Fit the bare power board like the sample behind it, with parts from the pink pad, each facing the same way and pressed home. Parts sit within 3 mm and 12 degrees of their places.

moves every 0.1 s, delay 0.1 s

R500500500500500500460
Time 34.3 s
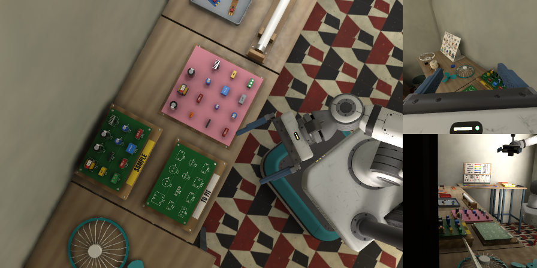C585 R527740261412521457455496589110e663706252

R499506505501499500460
R497517514503498499460
R494529524505497497460
R493539532506496496460
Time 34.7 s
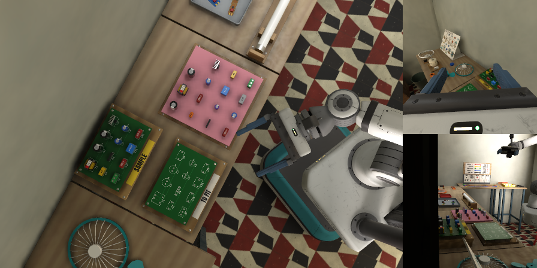C585 R526745265413523456454493588089e660705253

R492544536507495496460
R492546537507494495460
R492545537508494494468
R493545537508493494500
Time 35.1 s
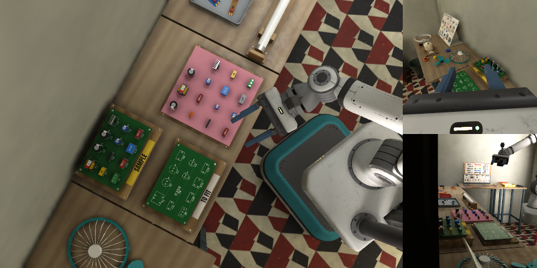C585 R523762279418533452446488584053e643703259

R494546537508492494500
R493547537508491493500
R493546536507490492500
R494545536507489491500
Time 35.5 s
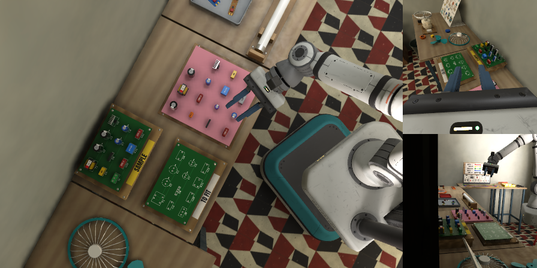C585 R520781294428545448436484575034e625704273

R494545537506489491500
R494545537505489492500
R494545536503490492500
R494545536502490492500
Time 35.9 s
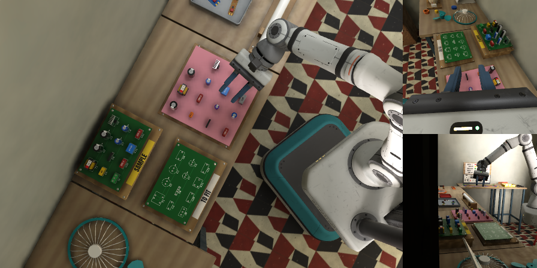C585 R517800309443557441423487562034e608712289

R494544536501491493500
R494544537501491494500
R494544536500492495500
R494544536500493495500
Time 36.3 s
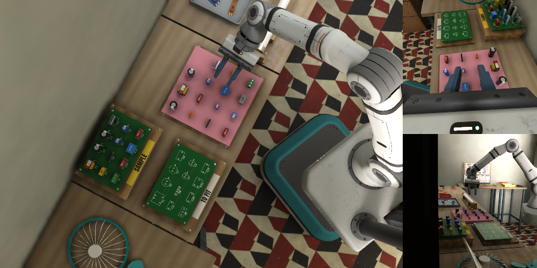C585 R514818324457563435414494551034e594725306

R494539533499494495500
R495533528499495496500
R497522518
R499510508
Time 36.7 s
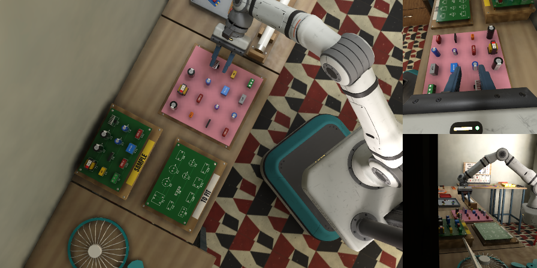C585 R512832335466564431410500544034e584742319

hold
hold
hold
hold
R500499500
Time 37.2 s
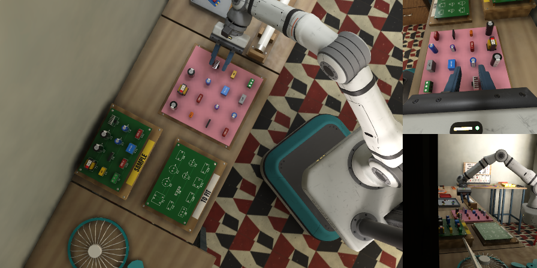C585 R511835337466564431410500544034e583744321

R500499500
R500499500
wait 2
R498510504
R497521508
R498530508500501500500
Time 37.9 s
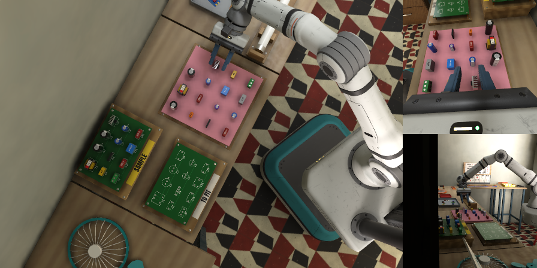C585 R511837338466564431410500544034e583745322

R499530504
R500526500
R500520500
R500510500
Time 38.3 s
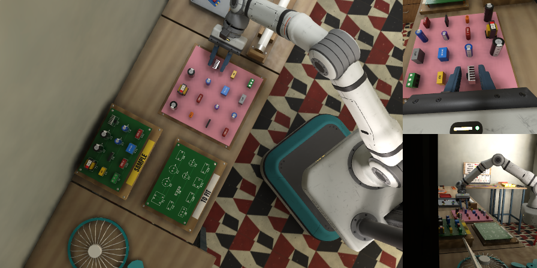C585 R510848340466564431410500544034e580752325

hold
hold
R500500500500500500466
hold
hold
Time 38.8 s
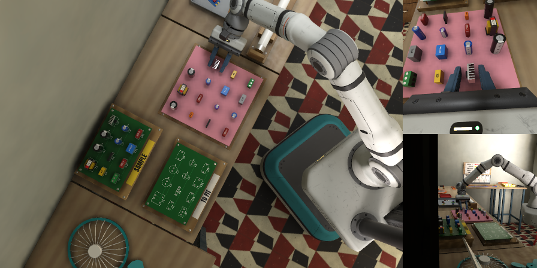C585 R510850340466564432410500545034e579754326

hold
hold
hold
hold
